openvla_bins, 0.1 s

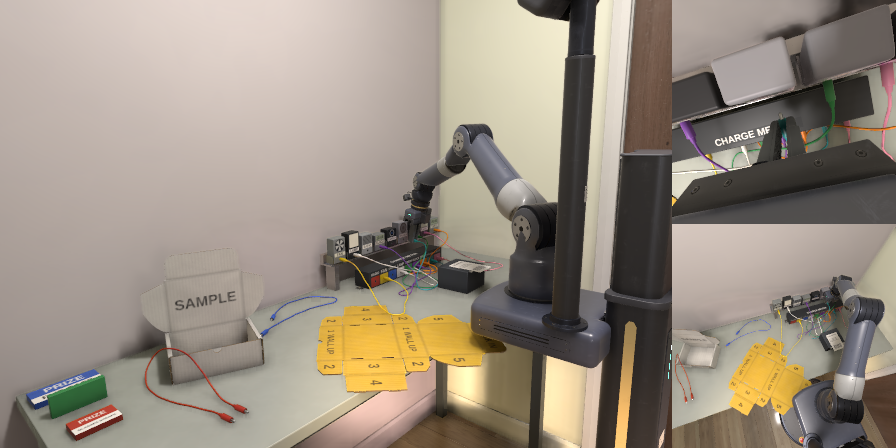R 292 55 1813, -13 93 35, 70 -16 69, 10. Base. Camera 549, -4 -98 -20

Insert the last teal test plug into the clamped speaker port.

127 128 128 128 130 129 0 128 128 128
